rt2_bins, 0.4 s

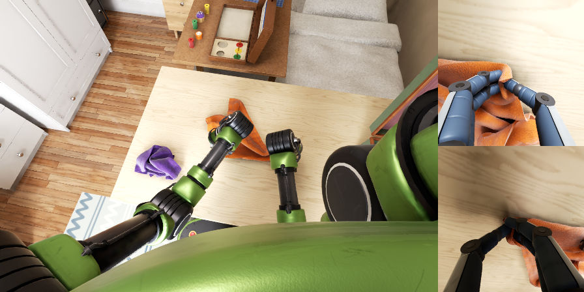R 321 -324 50, 12 6 -99, 4 100 6, 0, tips 0 -8 145, 12 -1 146, -12 5 147. L 424 -118 20, -2 -7 -100, 38 92 -7, 0, tips 0 -4 141, 12 -21 145, -12 -20 144. Base. Head -15 66. Camera 89 -17 851, 39 -10 -91, -26 -97 0

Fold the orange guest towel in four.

0 128 128 161 128 128 128 255 128 128 128 128 128 128 128 128 128 129 128 161 127 129 128 255 128 128 128 128 128 128 128 128 128 128 128 128 128 128
